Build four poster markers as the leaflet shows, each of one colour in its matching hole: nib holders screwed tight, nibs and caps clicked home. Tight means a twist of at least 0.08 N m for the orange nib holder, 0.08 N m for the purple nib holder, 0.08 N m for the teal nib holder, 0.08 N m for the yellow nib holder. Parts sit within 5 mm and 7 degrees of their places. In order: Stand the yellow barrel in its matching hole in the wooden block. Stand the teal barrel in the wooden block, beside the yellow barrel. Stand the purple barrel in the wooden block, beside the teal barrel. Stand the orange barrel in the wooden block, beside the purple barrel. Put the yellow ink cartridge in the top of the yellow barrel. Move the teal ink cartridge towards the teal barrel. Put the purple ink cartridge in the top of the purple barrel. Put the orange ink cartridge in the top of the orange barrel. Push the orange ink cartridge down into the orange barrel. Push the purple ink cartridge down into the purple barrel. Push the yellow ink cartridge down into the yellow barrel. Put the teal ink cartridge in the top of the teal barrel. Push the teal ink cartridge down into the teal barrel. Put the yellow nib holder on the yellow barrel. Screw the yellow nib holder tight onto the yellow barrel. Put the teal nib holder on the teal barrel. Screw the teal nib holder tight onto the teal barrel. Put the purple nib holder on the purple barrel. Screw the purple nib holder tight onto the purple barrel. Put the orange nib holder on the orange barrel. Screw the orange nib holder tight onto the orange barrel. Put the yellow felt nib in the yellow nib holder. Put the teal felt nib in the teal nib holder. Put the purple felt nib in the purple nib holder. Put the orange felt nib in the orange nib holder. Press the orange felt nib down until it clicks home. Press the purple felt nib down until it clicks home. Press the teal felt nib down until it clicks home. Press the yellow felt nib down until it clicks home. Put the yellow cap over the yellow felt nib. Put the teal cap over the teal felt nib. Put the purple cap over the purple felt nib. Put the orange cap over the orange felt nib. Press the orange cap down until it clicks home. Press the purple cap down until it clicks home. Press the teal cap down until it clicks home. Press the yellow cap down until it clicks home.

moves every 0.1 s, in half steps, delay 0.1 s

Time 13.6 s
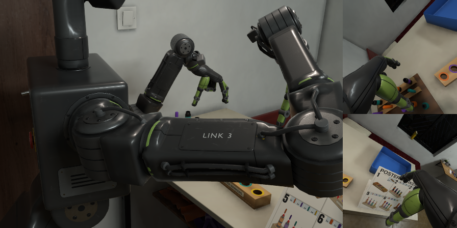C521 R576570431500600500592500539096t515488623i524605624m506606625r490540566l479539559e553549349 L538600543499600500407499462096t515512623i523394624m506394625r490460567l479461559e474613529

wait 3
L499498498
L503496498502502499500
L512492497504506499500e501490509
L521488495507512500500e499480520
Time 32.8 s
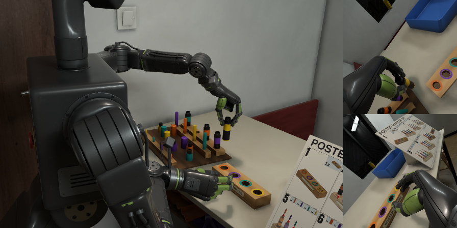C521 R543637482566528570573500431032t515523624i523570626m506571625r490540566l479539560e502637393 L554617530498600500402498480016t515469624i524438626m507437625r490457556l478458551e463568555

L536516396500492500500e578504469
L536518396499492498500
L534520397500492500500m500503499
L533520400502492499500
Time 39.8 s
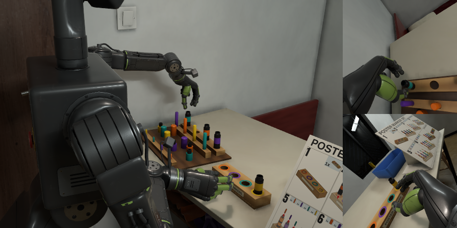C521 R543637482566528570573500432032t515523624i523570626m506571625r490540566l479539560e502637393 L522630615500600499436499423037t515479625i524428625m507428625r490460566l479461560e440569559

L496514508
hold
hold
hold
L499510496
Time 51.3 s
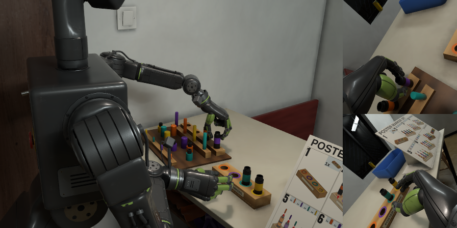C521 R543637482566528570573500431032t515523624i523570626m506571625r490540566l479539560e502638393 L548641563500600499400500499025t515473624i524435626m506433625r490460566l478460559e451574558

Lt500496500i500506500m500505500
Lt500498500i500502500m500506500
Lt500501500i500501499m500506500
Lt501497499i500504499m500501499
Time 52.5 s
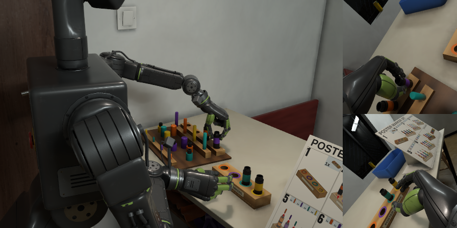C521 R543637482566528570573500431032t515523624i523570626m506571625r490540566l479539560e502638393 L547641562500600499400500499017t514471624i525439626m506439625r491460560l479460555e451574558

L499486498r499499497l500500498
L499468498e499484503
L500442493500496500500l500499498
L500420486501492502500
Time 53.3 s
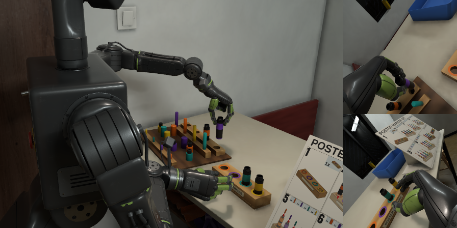C521 R542637482566528570573500431032t515523624i523570626m506571625r490540566l479539560e502638393 L550622549500600500402499482017t514471624i525439626m506439625r490458557l478459551e451566558

L517490394498468501500t502486497m500506498e551496490
L516500392498468501500t503486496i498509497r500499499e562500484
L516508392500468500500e572504478
Re504500502 L516516392500468500500e583512470
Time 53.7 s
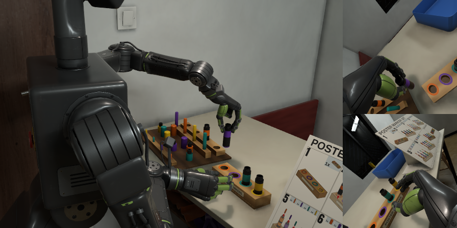C521 R543637482566528570573500431032t515523624i523570626m506571625r490540566l479539560e502637393 L553622527499600499409499460016t515470624i524439626m507439625r490457556l478458551e464566555

L516524399498470501500e587520460
L514534411499472503500e582526456
L511534434500478500500e560520464
L504538463500486500500
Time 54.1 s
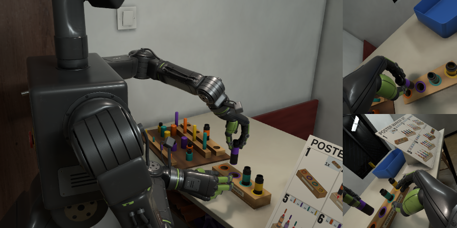C521 R543637482566528570573500431032t515523624i523570626m506571625r490540566l479539560e502637393 L557629509498600499418498442016t515470624i524439626m507439625r490457556l478458551e481571547

L501524487
L498512497500498500500
hold
hold
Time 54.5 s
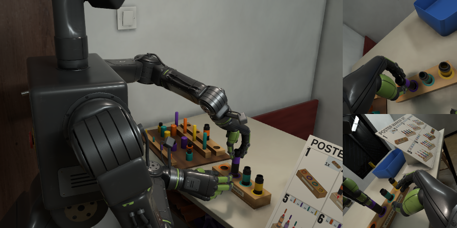C521 R542637482566528570573500432032t515523624i523570626m506571625r490540566l479539560e502637393 L557633507499600499420498440016t515470624i524439626m507439625r490457556l478458551e482573545

hold
L499502498496500498500
L498508501493500497500
L498510501
L499510498499500498500
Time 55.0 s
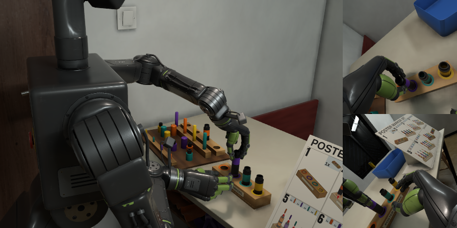C521 R543637482566528570573500432032t515523624i523570626m506571625r490540566l479539560e502637393 L557634508500600496420497440016t515470624i524439626m507439625r490457556l478458551e481574546

L499514496
L498514497
L499508498
hold
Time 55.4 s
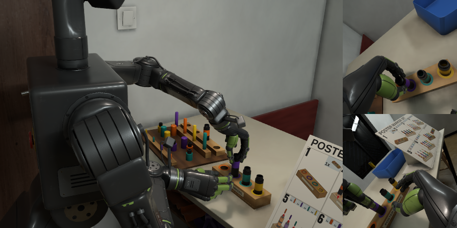C521 R543637482566528570573500431032t515523624i523570626m506571625r490540566l479539560e502637393 L557637507500600496420498440016t515470624i524439626m507439625r490457556l478458551e481576546

hold
hold
L499510498
L499522498t501486496
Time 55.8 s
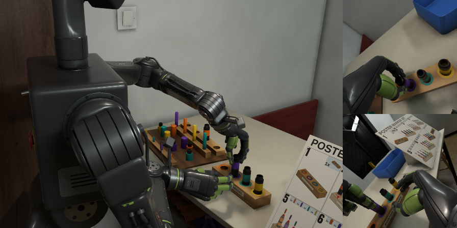C521 R543637482566528570573500431032t515523624i523570626m506571625r490540566l479539560e502637393 L557638508500600496420498440016t515470624i524439626m507439625r490457556l478458551e481576546

L499520498
L499510496t501489497i498507498m499504498
Lt501496499i499502499m500501499
Lt501501500i500499500m500499500
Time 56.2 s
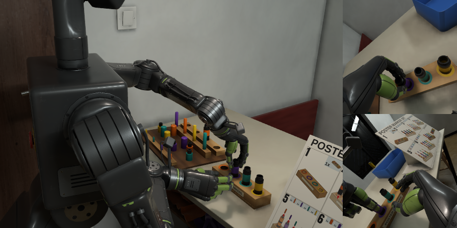C521 R543637482566528570573500431032t515523624i523570626m506571625r490540566l479539560e502637393 L557642507500600496420498440017t515471624i524439626m506439625r490457556l478458551e481578545

Lt501503500i500497500m501497500
Lt500505500i500495500m500495500
Lt500510500i500488499m500489500r500500503l500501504
Lt500506500i500491499r500501503l500501503
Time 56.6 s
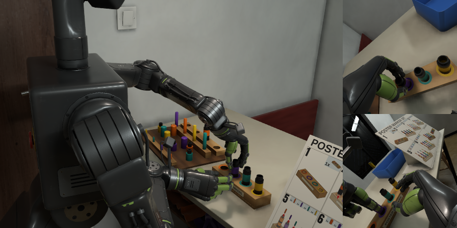C521 R543637482566528570573500432032t515523624i523570626m506571625r490540566l479539560e502637393 L557642507500600496420498440029t515476624i524433626m507433625r490457556l478459551e481578545

Lt500503500m500495500r500502507l501502506
L499494498t500499500i499499500r500501503l500501503
L499478498r500500502l500500503
L498458501500502500500r500500502l500500502
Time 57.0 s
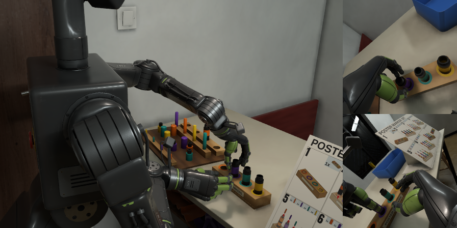C521 R543637482566528570573500432032t515523624i523570626m506571625r490540566l479539560e502637393 L557640507500600496420498440037t515479624i524427625m507428625r490459561l478460557e481577546

L494440519500506500500e482466517
L488436542502514499500e460458530
L481448571502520499500r500500502l501500501e437462538
L475466592501524502500
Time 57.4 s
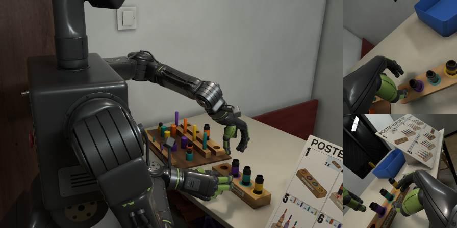C521 R543637482566528570573500432032t515523624i523570626m506571625r490540566l479539560e502637393 L555628516500600497415498447036t515479624i523427625m507428625r490459564l478461558e472570551

L472478601501526502500r500500502
L473484603502526499500l500500501
L475490602502524499500r500501501
L475492602502524499500
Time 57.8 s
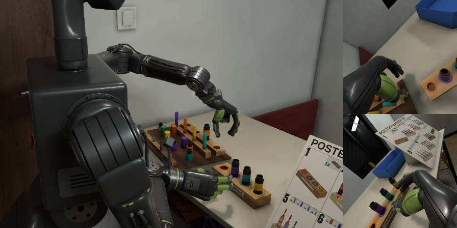C521 R542637482566528570573500432032t515523624i523570626m506571625r490540566l479539560e502638393 L549625539499600497407498464036t515479624i523427625m507428625r490459566l479461560e455567558

L473496603503526501500e444490509
L472500604503526501500e456490506
L473502603502526499500
L474506600503526501500
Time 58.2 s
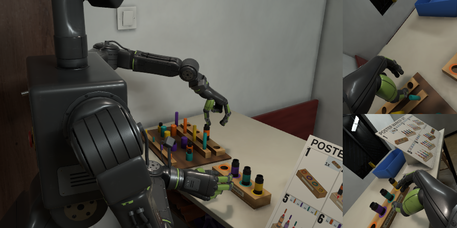C521 R543637482566528570573500432032t515523624i523570626m506571625r490540566l479539560e502637393 L543626562499600497402499482036t515479624i523427625m507428625r490460566l479461560e445566559

L474512593504524499500
L478518581504522499500
L484524552502516499500
L494526523500510500500
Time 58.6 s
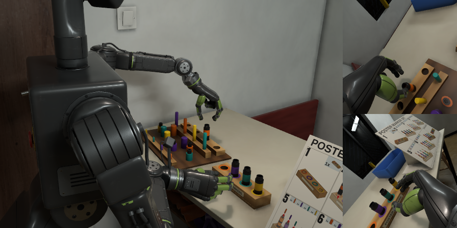C521 R542637482566528570573500432032t515523624i523570626m506571625r490540566l479539560e502637393 L539630579500600499400500497036t515479624i523427625m507428625r490460566l479461560e444569559

L497518507
hold
hold
hold
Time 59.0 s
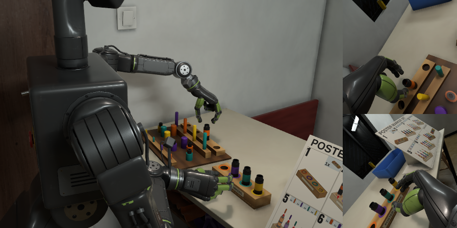C521 R543637482566528570573500431032t515523624i523570626m506571625r490540566l479539560e502637393 L539632580499600499400499499036t515479624i523427625m507428625r490460566l479461560e445570559

L498512497502500499500
L499526496
L499536496
L501536497t500495500i500504500m500505500
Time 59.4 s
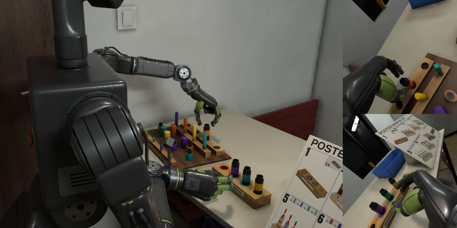C521 R542637482566528570573500432032t515523624i523570626m506571625r490540566l479539560e502637393 L539637580500600499400500499036t515479624i523427625m507428625r490460566l479461560e446572558

L499526498
L498512497i500504500
Lt500496500i500504500m500505500
Li500504500
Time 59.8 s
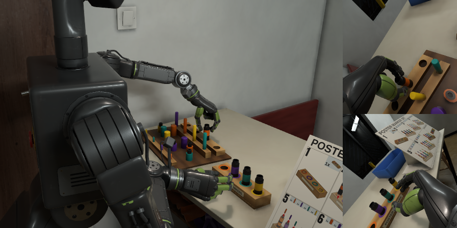C521 R543637482566528570573500432032t515523624i523570626m506571625r490540566l479539560e502637393 L539642580500600499400500499026t515473624i523432625m507433625r490460566l479461560e446573558

Lt500496500i500504500m500505500
Lt500496500i500504500m500505500
Lt500499500i500504500m499500500
Lt499501500i500504500m500499500
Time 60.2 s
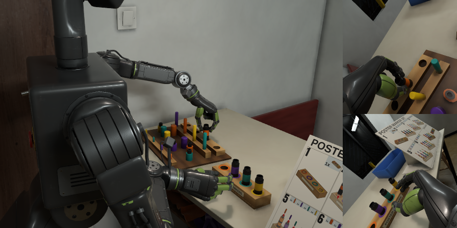C521 R543637482566528570573500432032t515523624i523570626m506571625r490540566l479539560e502637393 L539641580500600500400500499020t516471625i523437625m506437626r490460566l479461560e446573558

L499494498t500499500i501500500m500502500
L501480497t500493498i500501499m500505499r500500499l500500499
L501460497t501489497i499502499m500506498r500500497l500500497e498480504
L500434493502496499500t501492498m500504498l501500497
